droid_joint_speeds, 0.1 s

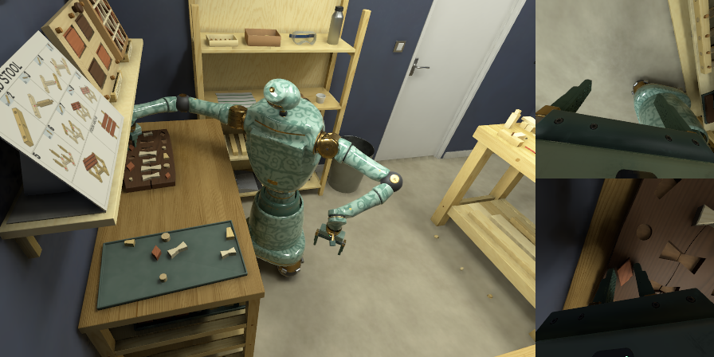R joints 115 89 -97 70 114 -113 -61, 391 -718 908, -4 -19 -98, -98 22 0, 32. L joints 26 81 -45 124 86 -81 67, 348 383 701, 0 0 -100, 0 -100 0, 110. Torso joints 214. Base. Camera 1332 429 1869, -71 -28 -64, -42 90 8

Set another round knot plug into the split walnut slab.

[0.08, -0.01, 0.13, 0.00, 0.08, -0.29, 0.12, 0.71, 0.00, 0.00, 0.00, 0.00, 0.00, 0.01, 0.00, 0.00, 0.000, 0.000, 0.000, 0.00]
